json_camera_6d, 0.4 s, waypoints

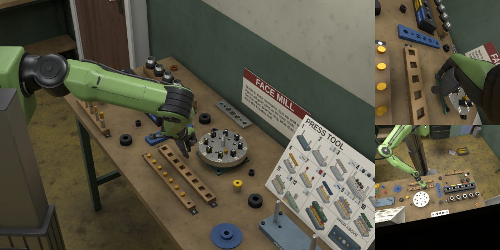R 1 101 1803, 24 80 54, 19 -59 79, 11, tips 15 28 124, 15 66 126, 6 43 74, -10 40 66. Base. Camera 2063, -1 -78 -62
{"arm": {"position": [0.001, 0.101, 1.803], "rotation": [-0.951, 0.090, 0.297, 0.190, -0.587, 0.787], "gripper": 0.011, "thumb": [0.015, 0.028, 0.124], "index": [0.015, 0.066, 0.126], "middle": [0.006, 0.043, 0.074], "ring": [-0.010, 0.040, 0.066]}, "base": [0.000, 0.000, 0.000]}

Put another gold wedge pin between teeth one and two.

{"arm": {"position": [0.019, 0.167, 1.728], "rotation": [-0.746, 0.095, 0.660, 0.555, -0.459, 0.694], "gripper": 0.012, "thumb": [0.014, 0.028, 0.124], "index": [0.015, 0.065, 0.126], "middle": [0.006, 0.043, 0.073], "ring": [-0.010, 0.040, 0.066]}, "base": [0.000, 0.000, 0.000]}
